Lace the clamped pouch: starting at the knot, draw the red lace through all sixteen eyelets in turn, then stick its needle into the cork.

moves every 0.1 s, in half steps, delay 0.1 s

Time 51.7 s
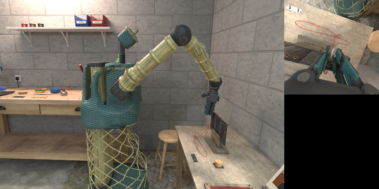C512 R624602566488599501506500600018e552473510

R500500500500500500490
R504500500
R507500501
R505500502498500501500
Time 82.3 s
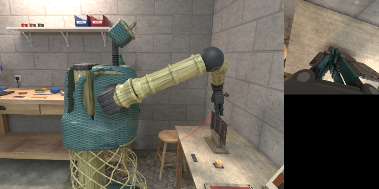C512 R642603559521598499494500400003e577503461

R563494478491538464500e488462548
R576486461488570461500e484456581
R570482452484590468500e489472601
R553486450483598475500e498496610
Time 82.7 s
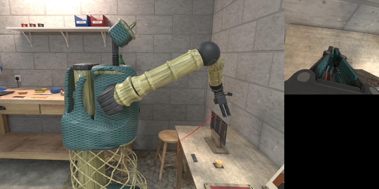C512 R656601553541589480459499409003e575496476

R536492451484602481500e505518606
R522496458485604487500e512542599
R507496468486606494500e520562586
R496496478488606497500e524576573
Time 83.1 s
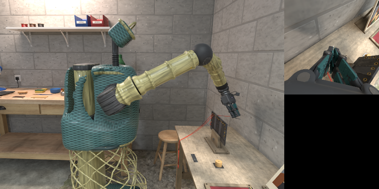C512 R663599543521581445407500464003e577504496

R486500494493604499500e524584559
R475500508496606500500e525588546
R469500518496606502500e519582526
R468500522499606503500e518570505
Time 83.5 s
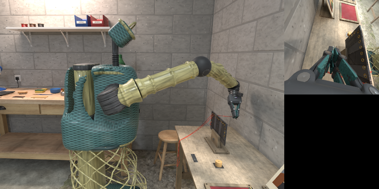C512 R659598543475579444409501542003e582521505

R469504528500604500500e517554485
R471504532502602499500e515528462
R470504535504596498500e512502438
R472502534504590498500
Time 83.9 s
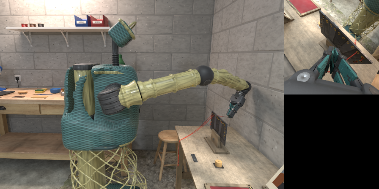C512 R653600549445580477464502593003e585527498

R468500527504566500500
R466496517503538501500
R475496508502518499500
hold
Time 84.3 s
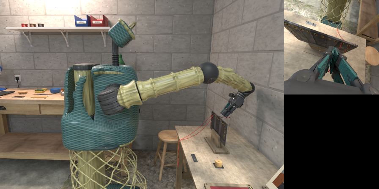C512 R646600554441581502504501600003e585520487

hold
hold
hold
hold
